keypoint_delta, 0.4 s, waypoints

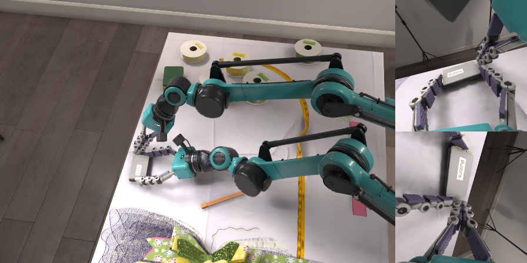R -211 1426 1264, -50 86 -5, -86 -50 12, 0. L -187 1430 1194, -90 38 22, 24 0 97, 92. Camera 1448, -2 73 68, 100 2 0

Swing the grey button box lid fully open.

R499502494 L500503500500501496502501505
